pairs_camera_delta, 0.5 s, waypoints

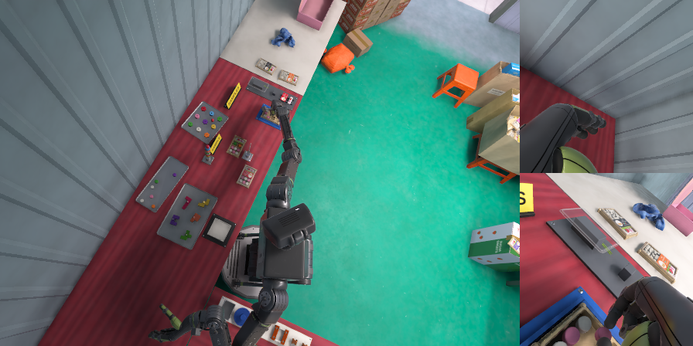R 73 -393 2003, -23 27 93, 8 -95 29, 3, tips 18 33 106, 18 59 108, 7 44 68, -10 41 60, -22 40 55. L -383 554 1178, -92 -35 17, 35 -94 -7, 96, tips 15 12 123, 21 -106 124, 4 -106 125, -13 -107 122, -28 -104 102. Base. Camera 1761, 14 -33 -93

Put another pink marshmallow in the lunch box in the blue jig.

R: position x=-1 y=+0 z=+7 grip=-2 thumb thumb_x=+0 thumb_y=+1 thumb_z=-1 index index_x=+0 index_y=-3 index_z=-1 ring ring_x=+0 ring_y=+0 ring_z=+0 little little_x=+0 little_y=+0 little_z=+0 | L: position x=+0 y=+0 z=+0 rotation rx=+0.1 ry=+0.0 rz=+0.0
